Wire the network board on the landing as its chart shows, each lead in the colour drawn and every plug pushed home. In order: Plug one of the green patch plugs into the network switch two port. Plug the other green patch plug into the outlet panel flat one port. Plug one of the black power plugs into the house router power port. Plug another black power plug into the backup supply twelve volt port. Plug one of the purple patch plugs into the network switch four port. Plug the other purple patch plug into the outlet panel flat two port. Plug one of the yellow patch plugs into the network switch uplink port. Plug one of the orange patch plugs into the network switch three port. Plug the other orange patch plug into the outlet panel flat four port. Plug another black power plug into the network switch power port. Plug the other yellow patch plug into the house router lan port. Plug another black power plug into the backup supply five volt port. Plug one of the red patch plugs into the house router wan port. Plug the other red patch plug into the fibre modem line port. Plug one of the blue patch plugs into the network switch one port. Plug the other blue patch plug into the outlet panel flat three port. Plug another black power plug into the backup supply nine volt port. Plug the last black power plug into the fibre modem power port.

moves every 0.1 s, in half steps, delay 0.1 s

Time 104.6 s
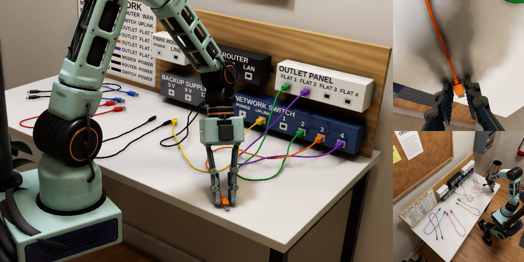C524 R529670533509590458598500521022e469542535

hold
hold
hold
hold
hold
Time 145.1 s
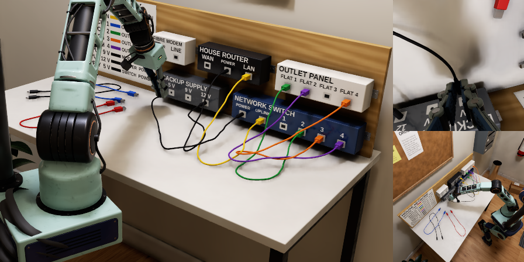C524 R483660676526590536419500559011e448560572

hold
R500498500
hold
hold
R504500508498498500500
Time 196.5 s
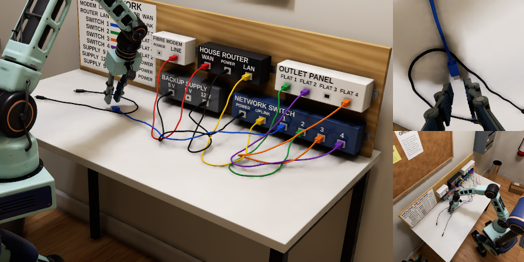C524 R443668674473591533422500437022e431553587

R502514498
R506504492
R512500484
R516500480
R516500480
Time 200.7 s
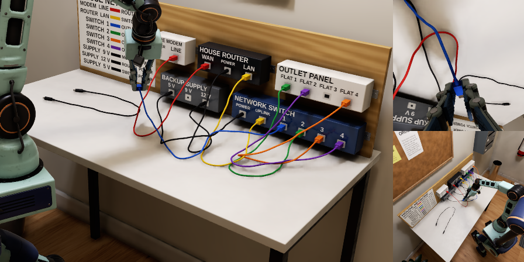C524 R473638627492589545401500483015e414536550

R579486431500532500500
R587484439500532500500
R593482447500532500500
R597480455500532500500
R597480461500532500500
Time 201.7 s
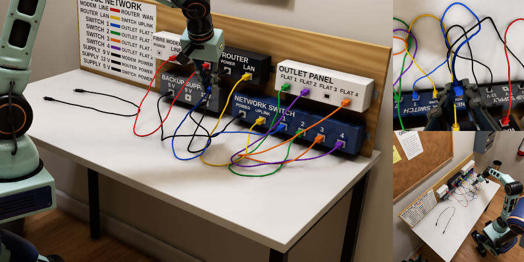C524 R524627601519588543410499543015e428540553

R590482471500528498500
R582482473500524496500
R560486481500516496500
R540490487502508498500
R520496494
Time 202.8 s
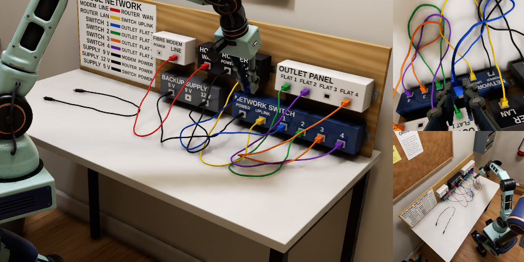C524 R544623594528588539419499558015e439545556

B506483500
B508478500
B509473500
B510469500
B511467500
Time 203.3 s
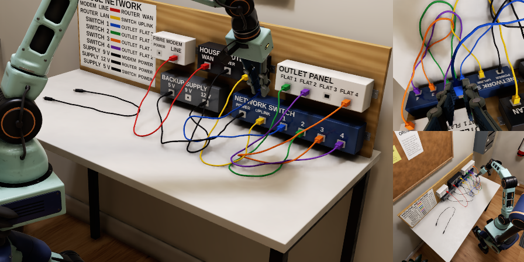C524 R552623588528588539419499558015e447544550

B511467500
B511467500
B511469500
B510472500
B508477500
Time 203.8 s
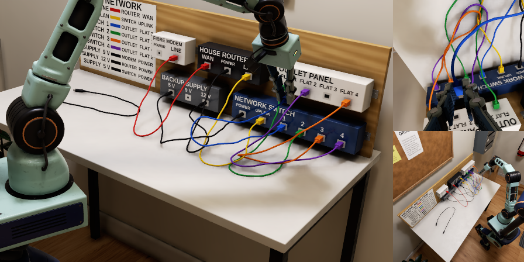C524 R569623576527588539419499558015e465545537

B505483500
B503490500
B501496500
hold
hold
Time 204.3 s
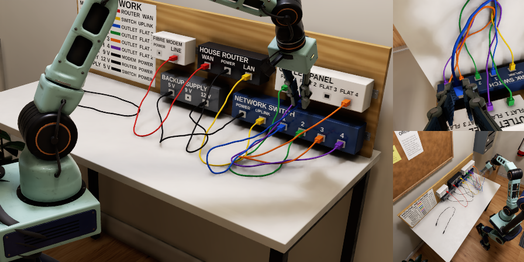C524 R574623571527588539419499558015e469545533

R506514508
R514526518
R525528536
R535522553
R547518567
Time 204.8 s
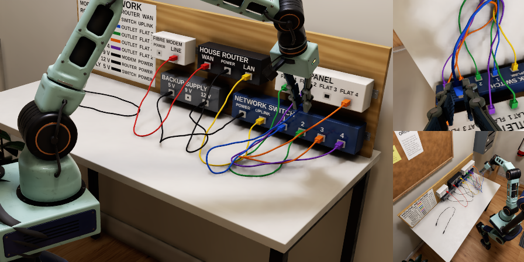C524 R578628577527588539419499558015e475549537

R551512571
R547506567
R541504557
R531502542
R522500528
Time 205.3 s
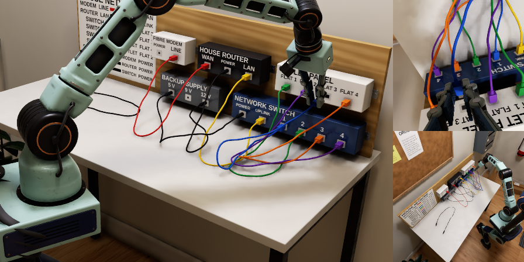C524 R590631594527588539419499558015e487560546

R510498514
R502500504
hold
hold
hold
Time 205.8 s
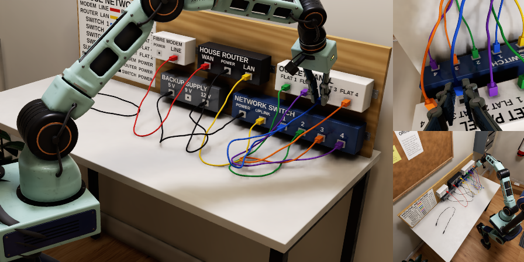C524 R592631597528588539419499558015e488561547

R506500506
R512500512498502500500
R512500512
R508500510
R506500508502500498500
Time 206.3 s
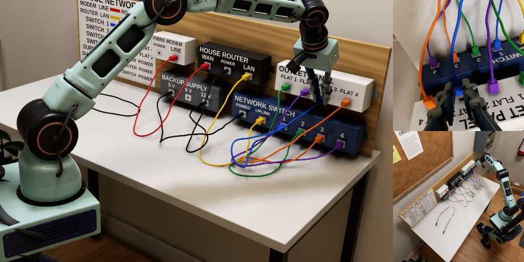C524 R594631599528588538419500559015e489563548

R506500508
R506504508
R506502508
hold
hold
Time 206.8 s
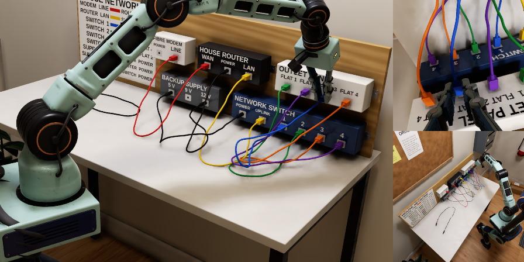C524 R595630600528588539419500559015e491565549

hold
hold
R506502508
R510502514
R512502518
R514502520
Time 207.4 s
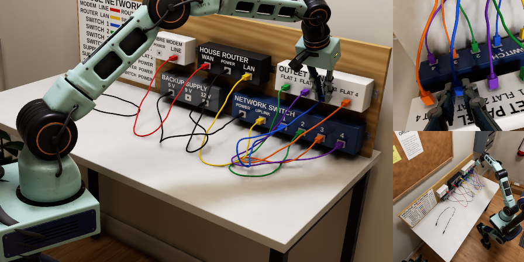C524 R596630601528588538419500559015e492566550

R514502520
R512502516
hold
hold
R508504510
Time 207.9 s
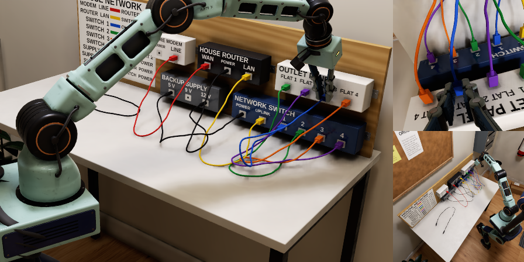C524 R596630602527589538419500559015e493568550

R504504506
R502504502
R500502500
R500502500
hold
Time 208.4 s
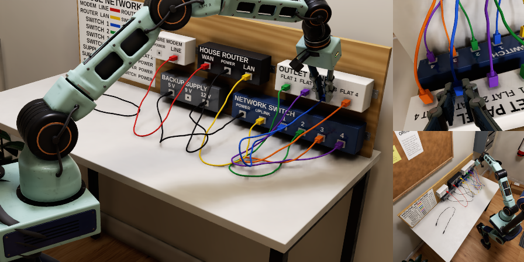C524 R596630602528588539419500559015e492566549

hold
R500502500500500500517
hold
hold
hold
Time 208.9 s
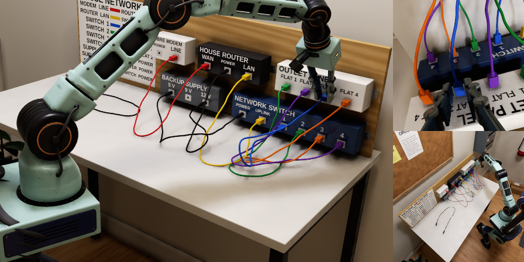C524 R596631602529588539419500559032e491566549

hold
hold
R494492494
R486478482
R473464464500496500500
R461458443498490500500
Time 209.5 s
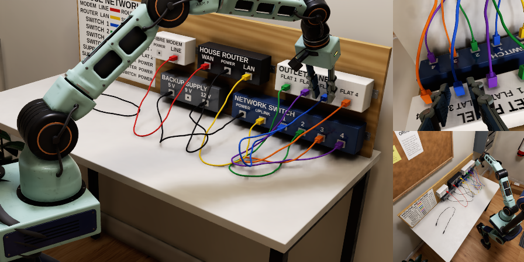C524 R594627599529588539419500559032e488561547

R447462437498480500500
R431474439498470502500e459456459
R418490465498464502500e458462469
R412500503498462502500e460470481
R407504535498460502500e464476493
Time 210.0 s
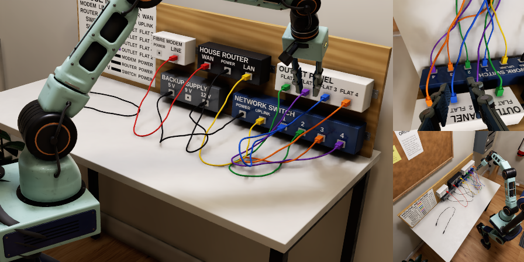C524 R579620586520588543409501541032e478551538

R409506551498462502500
R413506559498462502500
R417506559498462502500
R419506561498462502500
R417504563498462502500
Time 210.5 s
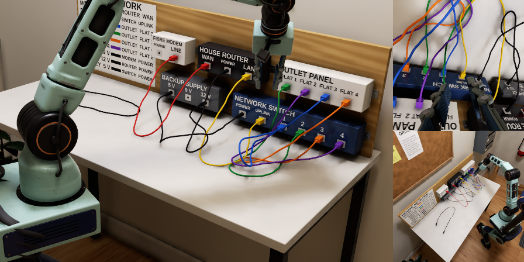C524 R552622600502589546400501502032e469546538

R417506563498462500500
R419506561500462500500
R417506563500462502500
R417506561498462502500
R415506563498462500500
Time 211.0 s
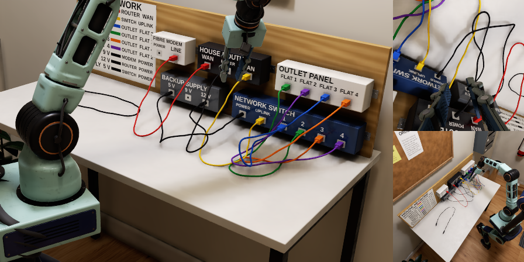C524 R530623618485589543406500467032e466546542

R417504563500462500500
R415504563500460500500
R419506563500462500500
R415506565500462500500
R417506563500464500500
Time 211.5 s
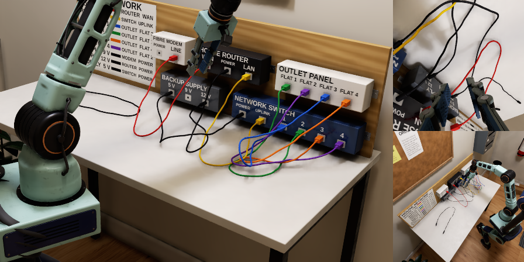C524 R507625635471590534424500435032e466548550

R415506563500462500500e495520548
R417508563500462498500
R415512565500462498500
R417514563500464500500
R417522563500462500500
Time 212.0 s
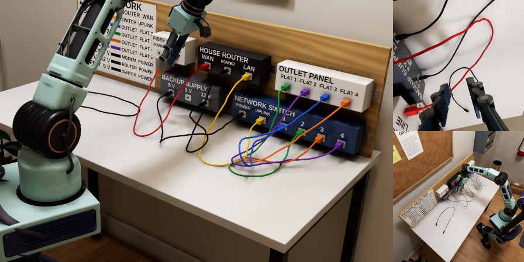C524 R484627652463590521452500413032e465555564

R419528561500462500500
R425532557500466500500
R431536551500470500500
R445534541502478500500
R462528529502488500500
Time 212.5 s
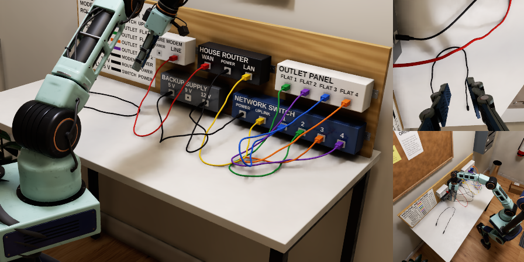C524 R463636668458591507482499402032e463569581

R476518518502496500500
hold
hold
R502498500500500500500
hold
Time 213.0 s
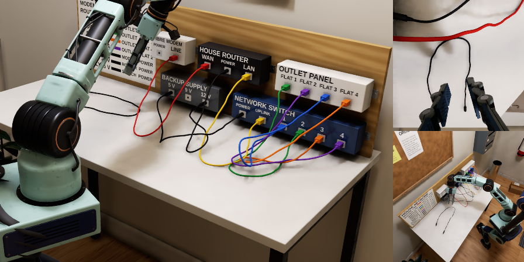C524 R459639671458591506485500401032e462570583

hold
B500501500
B499504500
B497509500
B494515500
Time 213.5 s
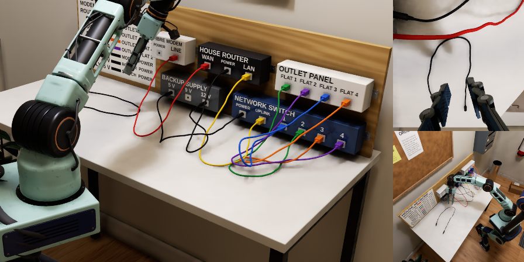C524 R458639672458591506486500401032e461570583

B492520500
B491524500
B490528500
B489531500
B488534500
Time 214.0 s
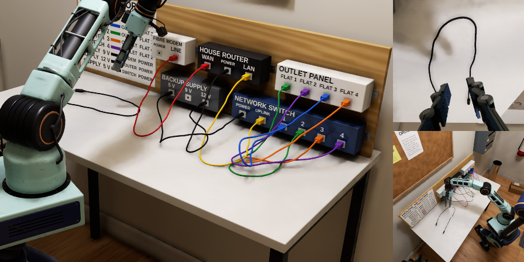C524 R447639679458591506486500401032e451570590

B487535500
B487536500
B487537500
B487536500
B487535500
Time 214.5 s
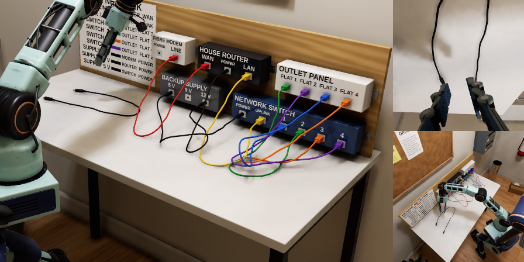C524 R429639693458591506486500401032e431570605

B488534500
B489531500
B490527500
B491524500
B493520500
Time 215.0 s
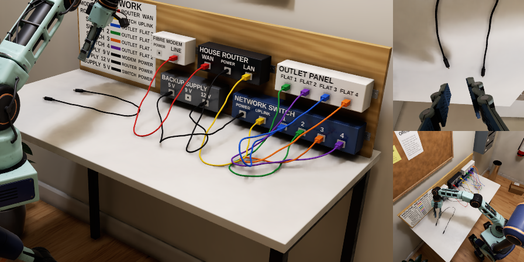C524 R415639703458591506486500401032e418570615

B494515500
B496510500
B498505500
hold
hold
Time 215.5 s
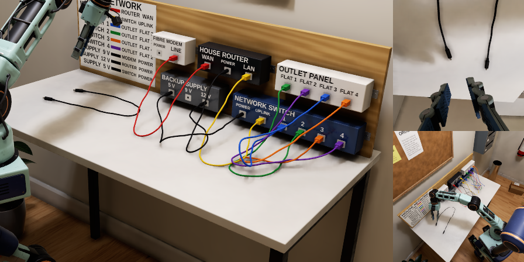C524 R411639706458591506486500401032e413570618

hold
hold
R502516502
R504536506
R506554510
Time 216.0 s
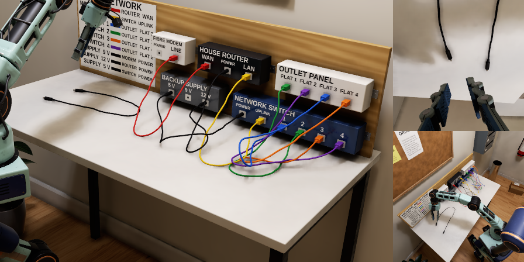C524 R411642707458591506486500401032e414572619

R508564512
R508564510
R508562510
R506548508
R504532506
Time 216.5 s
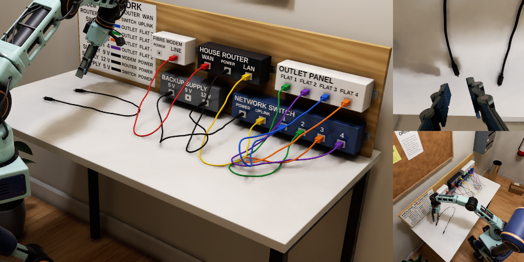C524 R413659709458591505486499401032e416579623

R502516502
hold
hold
hold
R494516500502498500500
